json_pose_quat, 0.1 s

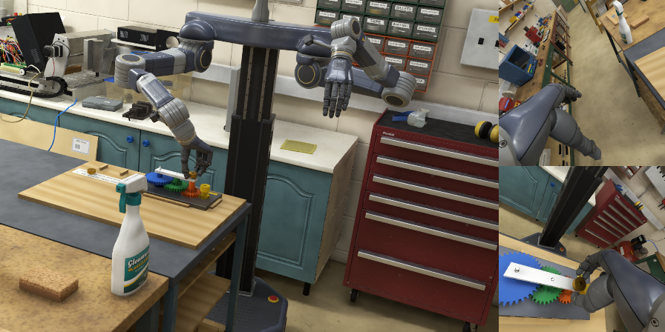R 456 -96 100, 0 0 -100, -87 48 0, 32, tips 15 23 124, 24 70 125, 6 70 125, -10 40 66, -21 39 60. L 448 277 359, 0 0 -100, -100 0 0, 96, tips 15 12 123, 21 -106 124, 4 -106 125, -13 -107 122, -28 -104 102. Base. Camera 2034 262 724, -93 -11 -34, -16 98 11
{"right": {"position": [0.456, -0.096, 0.100], "rotation": [0.002, -0.508, 0.861, 0.000], "gripper": 0.032, "thumb": [0.015, 0.023, 0.124], "index": [0.024, 0.070, 0.125], "middle": [0.006, 0.070, 0.125], "ring": [-0.010, 0.040, 0.066], "little": [-0.021, 0.039, 0.060]}, "left": {"position": [0.448, 0.277, 0.359], "rotation": [0.001, 0.707, -0.707, -0.001], "gripper": 0.096, "thumb": [0.015, 0.012, 0.123], "index": [0.021, -0.106, 0.124], "middle": [0.004, -0.106, 0.125], "ring": [-0.013, -0.107, 0.122], "little": [-0.028, -0.104, 0.102]}, "base": [0.000, 0.000, 0.000]}

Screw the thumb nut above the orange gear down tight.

{"right": {"rotation": [0.001, -0.682, 0.731, -0.005], "ring": [-0.010, 0.040, 0.065]}, "left": {"position": [0.448, 0.277, 0.360], "rotation": [0.000, 0.707, -0.707, 0.000]}}
